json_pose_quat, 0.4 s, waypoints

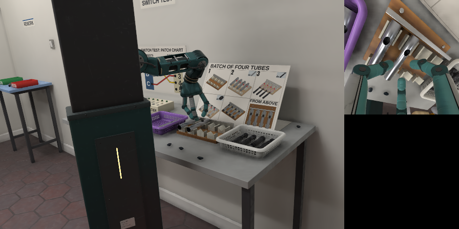R 111 -400 83, -14 -12 -98, -87 -47 18, 40, tips 0 -28 152, 24 14 153, -25 15 153. Base. Camera -962 108 458, 90 -33 -29, -37 -93 -8
{"arm": {"position": [0.111, -0.400, 0.083], "rotation": [0.088, 0.855, -0.510, -0.029], "gripper": 0.040, "thumb": [0.000, -0.028, 0.152], "index": [0.024, 0.014, 0.153], "middle": [-0.025, 0.015, 0.153]}, "base": [0.000, 0.000, 0.000]}

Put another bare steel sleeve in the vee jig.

{"arm": {"position": [0.138, -0.381, 0.095], "rotation": [0.235, 0.939, -0.249, 0.015], "gripper": 0.042, "thumb": [0.000, -0.029, 0.152], "index": [0.025, 0.015, 0.153], "middle": [-0.026, 0.015, 0.153]}}
